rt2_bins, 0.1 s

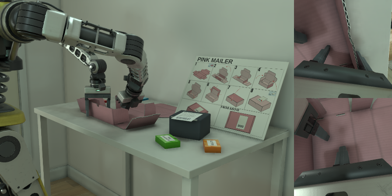R 505 4 818, 1 56 -83, 100 2 2, 0. L 421 79 815, -2 2 -100, -85 53 2, 79. Base. Camera -326 -1181 1172, 62 76 -19, 78 -63 0

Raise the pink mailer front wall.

0 129 129 126 128 128 130 255 128 128 131 129 128 131 69 128 128 128
